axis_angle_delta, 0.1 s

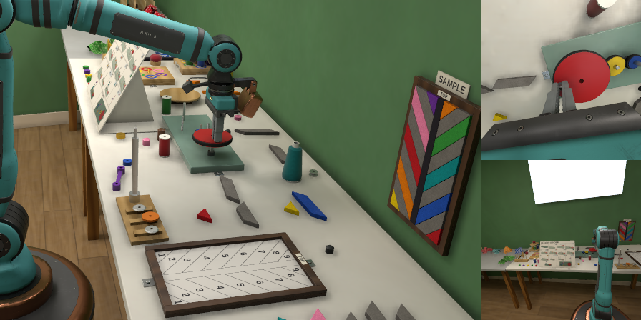R 576 -244 94, 0 0 -100, 31 95 0, 7. Base. Camera -290 -1436 690, 57 71 -41, 80 -59 8

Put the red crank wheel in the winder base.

position: 0.0 0.1 -1.0; rotation: 0.98 0.12 0.15 0.1; gripper: 0.0
base: 0.0 0.0 0.0
